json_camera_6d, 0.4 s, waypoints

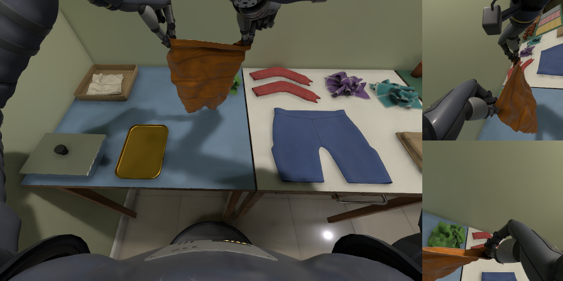R 93 -257 437, 10 31 94, 37 -89 26, 0, tips 17 39 126, 26 49 125, 9 51 127, -10 43 56, -22 42 51. L -106 -251 431, 18 37 91, -69 71 -16, 0, tips 14 -43 126, 25 -50 126, 4 -49 126, -10 -43 56, -22 -42 51. Base. Head 0 57. Camera 516, 0 -54 -84
{"right": {"position": [0.093, -0.257, 0.437], "rotation": [-0.922, -0.327, 0.209, 0.374, -0.891, 0.256], "gripper": 0.000, "thumb": [0.017, 0.039, 0.126], "index": [0.026, 0.049, 0.125], "middle": [0.009, 0.051, 0.127], "ring": [-0.010, 0.043, 0.056], "little": [-0.022, 0.042, 0.051]}, "left": {"position": [-0.106, -0.251, 0.431], "rotation": [0.704, 0.596, -0.386, -0.686, 0.711, -0.155], "gripper": 0.000, "thumb": [0.014, -0.043, 0.126], "index": [0.025, -0.050, 0.126], "middle": [0.004, -0.049, 0.126], "ring": [-0.010, -0.043, 0.056], "little": [-0.022, -0.042, 0.051]}, "base": [0.000, 0.000, 0.000], "head": [-0.001, 1.000]}

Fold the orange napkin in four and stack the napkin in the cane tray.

{"right": {"position": [0.097, -0.253, 0.476], "rotation": [-0.940, -0.288, 0.184, 0.330, -0.902, 0.276], "gripper": 0.000, "thumb": [0.017, 0.061, 0.118], "index": [0.021, 0.039, 0.121], "middle": [0.005, 0.041, 0.121], "ring": [-0.011, 0.043, 0.056], "little": [-0.021, 0.041, 0.051]}, "left": {"position": [-0.105, -0.257, 0.471], "rotation": [0.706, 0.594, -0.385, -0.684, 0.713, -0.154], "gripper": 0.000, "thumb": [0.017, -0.064, 0.118], "index": [0.021, -0.038, 0.120], "middle": [0.006, -0.039, 0.121], "ring": [-0.010, -0.043, 0.056], "little": [-0.022, -0.042, 0.051]}, "base": [0.000, 0.000, 0.000], "head": [-0.001, 0.999]}
